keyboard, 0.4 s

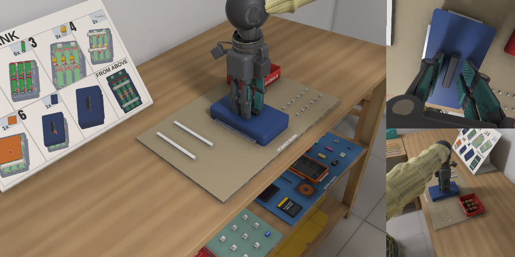R 82 497 668, 0 100 0, 72 0 69, 34. Camera 556, -6 64 77, 100 9 0

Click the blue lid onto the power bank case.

> d1 r15 z40
